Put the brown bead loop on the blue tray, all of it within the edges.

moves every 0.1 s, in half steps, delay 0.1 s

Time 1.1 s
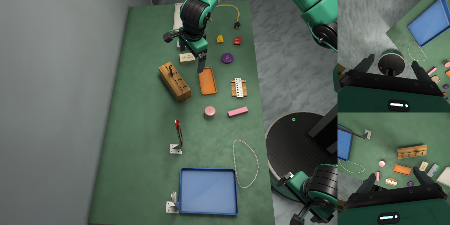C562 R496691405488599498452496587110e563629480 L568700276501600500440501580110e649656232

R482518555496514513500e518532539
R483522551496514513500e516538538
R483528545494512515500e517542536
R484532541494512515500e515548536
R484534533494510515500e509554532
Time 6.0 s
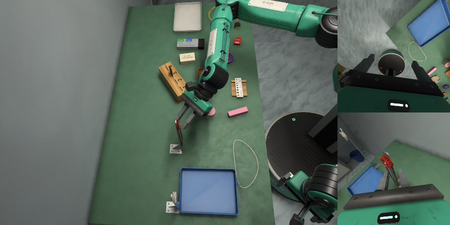C562 R484715347439557446434500575028e539686468 L568701276501600500440501580110e649656232

R504498501500498500472
hold
hold
R502498499
hold
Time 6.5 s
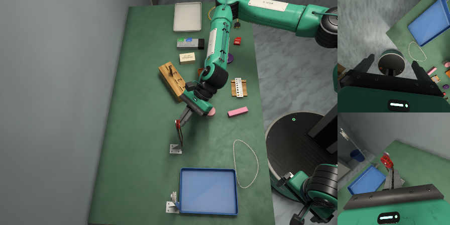C562 R484715347439557445433500574003e539686468 L568701276501600500440501580110e649657232

hold
hold
hold
hold
hold
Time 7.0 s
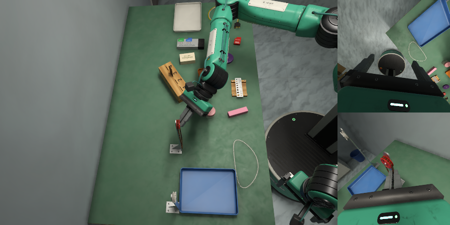C562 R484715347439557445433500574003e539686468 L568701276501600500440501580110e649657232

hold
hold
hold
R513490512
R522482525
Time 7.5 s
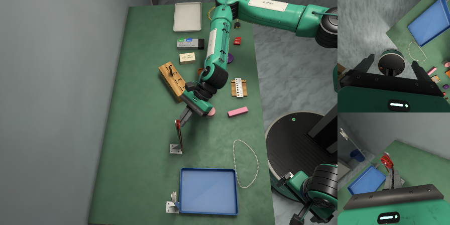C562 R484714347439557445433500574003e539686468 L568701276501600500440501580110e649657232

R527468531
R527456529
R522448519
R515442506
R510440493
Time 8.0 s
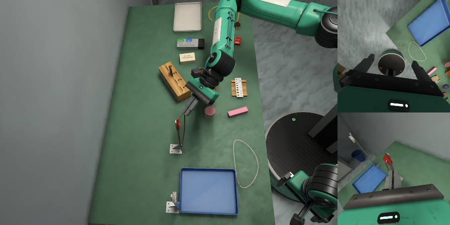C562 R490703354439557445433500574003e543682474 L568700276501600500440501580110e649657232

R510440480
R508448467
R507456454e468490447
R508468444
R512476439
